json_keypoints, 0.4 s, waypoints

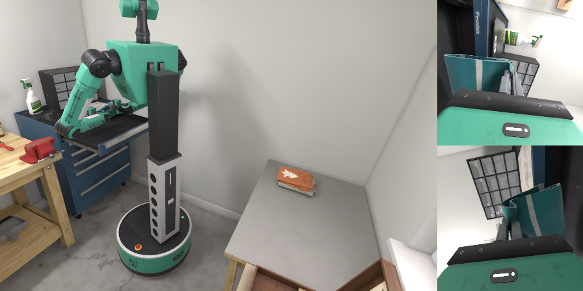R 658 -55 1069, 97 22 -7, -7 -1 -100, 8. L 619 163 1054, 95 29 -8, 7 3 100, 5. Base. Camera -1133 772 1740, 54 -70 -47, -75 -65 10
{"right": {"points": [541.8, -81.6, 1077.6, 659.4, -54.4, 1082.5, 657.4, -54.8, 1055.0]}, "left": {"points": [504.5, 128.7, 1063.5, 619.9, 163.6, 1066.5, 618.1, 163.0, 1041.6]}, "base": [0.0, 0.0, 0.000]}

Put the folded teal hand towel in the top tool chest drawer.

{"right": {"points": [589.8, -95.0, 1025.6, 704.9, -59.6, 1021.8, 702.7, -60.2, 1001.9]}, "left": {"points": [516.8, 122.6, 1008.6, 631.5, 157.3, 997.4, 628.2, 156.3, 977.7]}, "base": [0.2, 0.0, 0.000]}
